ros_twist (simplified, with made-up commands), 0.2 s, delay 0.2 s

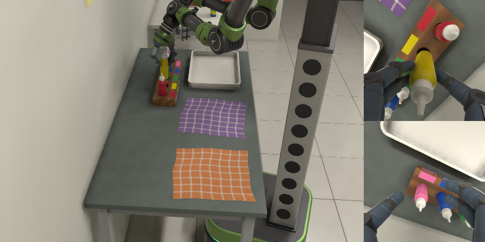R 522 -292 187, 0 0 -100, -72 70 0, 60, tips 0 -39 146, 12 38 147, -12 38 146. L 511 -39 157, -1 1 -100, 69 72 0, 27, tips 0 23 145, 12 -21 146, -12 -22 146. Base. Camera -145 1530 1022, 28 -77 -57, -94 -34 0

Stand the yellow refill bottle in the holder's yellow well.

right_twist: {linear: {x: 0.000, y: 0.000, z: 0.000}, angular: {x: 0.00, y: 0.00, z: 0.00}}
right_gripper: {position: 0.060}
right_thumb: {thumb_x: 0.000, thumb_y: 0.000, thumb_z: 0.000}
right_index: {index_x: 0.000, index_y: 0.000, index_z: 0.000}
right_middle: {middle_x: 0.000, middle_y: 0.000, middle_z: 0.000}
left_twist: {linear: {x: -0.001, y: 0.002, z: -0.007}, angular: {x: 0.00, y: -0.04, z: 0.00}}
left_gripper: {position: 0.012}
left_thumb: {thumb_x: 0.000, thumb_y: 0.000, thumb_z: 0.000}
left_index: {index_x: 0.000, index_y: 0.000, index_z: 0.000}
left_middle: {middle_x: 0.000, middle_y: 0.000, middle_z: 0.000}
cmd_vel: {linear: {x: 0.000, y: 0.000}, angular: {z: 0.00}}
